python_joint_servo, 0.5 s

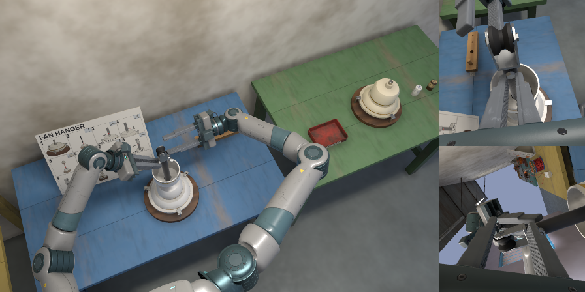R joints 75 83 -89 95 5 60 15, 562 -384 381, 32 95 0, -47 16 -87, 48. L joints 74 -10 -57 72 88 -80 145, 552 -314 341, -23 -67 -70, -95 33 0, 12. Torso joints 690. Base. Camera -59 -17 1655, 34 -34 -88, -69 -73 2
right.servo_j([1.309, 1.457, -1.547, 1.659, 0.079, 1.051, 0.254])
right.gripper.move(0.048)
left.servo_j([1.287, -0.169, -0.987, 1.265, 1.530, -1.399, 2.536])
left.gripper.move(0.012)
torso.move(0.690)
base.move(0.000, 0.000, 0.000)

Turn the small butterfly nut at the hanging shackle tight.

right.servo_j([1.297, 1.504, -1.639, 1.749, 0.131, 1.015, 0.124])
left.servo_j([1.287, -0.169, -0.986, 1.267, 1.532, -1.401, 2.534])
left.gripper.move(0.000)
torso.move(0.689)
